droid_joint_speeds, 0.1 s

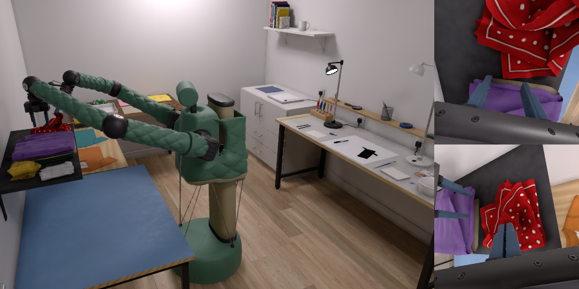R joints 117 46 -86 99 99 -74 57, 821 -163 467, 50 36 -79, 10 -93 -36, 2. L joints 115 11 -89 57 108 -108 -49, 902 -35 446, -1 1 -100, -99 15 1, 51. Torso joints 481. Base. Camera 754 1901 1065, -37 -84 -40, -91 41 0

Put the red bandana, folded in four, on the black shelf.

[0.00, 0.00, 0.00, -0.01, 0.00, 0.00, 0.00, 0.95, 0.03, 0.07, -0.04, 0.12, 0.03, 0.07, 0.45, 0.53, -0.005, 0.000, 0.000, 0.00]
